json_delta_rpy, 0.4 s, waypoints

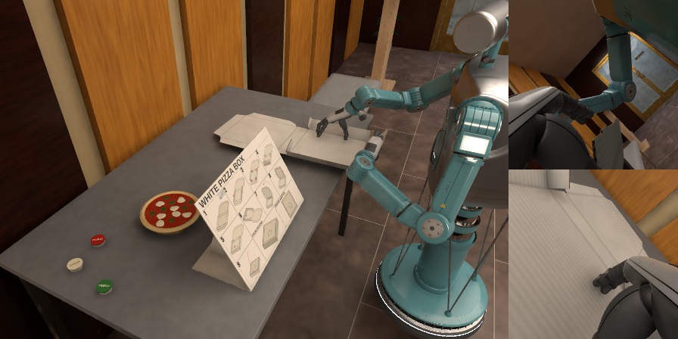R 553 -94 18, 4 0 -100, 98 21 4, 96, tips 14 -10 122, 22 106 124, 4 107 125. L 348 68 94, 3 -74 -67, 4 67 -74, 96, tips 17 14 123, 21 -105 125, 4 -106 126. Base. Camera 206 1326 885, 37 -72 -59, -89 -45 -2

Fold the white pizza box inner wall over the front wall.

{"right": {"position": {"x": -1.7, "y": 0.2, "z": -13.3}, "rotation": {"roll": -0.2, "pitch": 1.9, "yaw": 0.2}, "thumb": {"thumb_x": 3.7, "thumb_y": 1.9, "thumb_z": 1.0}, "index": {"index_x": 0.0, "index_y": 0.0, "index_z": 0.2}, "middle": {"middle_x": 1.1, "middle_y": 1.1, "middle_z": 1.0}}, "left": {"position": {"x": 15.6, "y": -7.7, "z": -3.6}, "rotation": {"roll": 15.8, "pitch": -1.9, "yaw": -6.0}, "thumb": {"thumb_x": -3.4, "thumb_y": -7.5, "thumb_z": 2.0}, "index": {"index_x": 0.0, "index_y": -1.7, "index_z": -0.9}, "middle": {"middle_x": 0.0, "middle_y": -0.2, "middle_z": 0.0}}, "base": {"forward": 0.1, "left": 0.1, "turn_left": 0.0}}
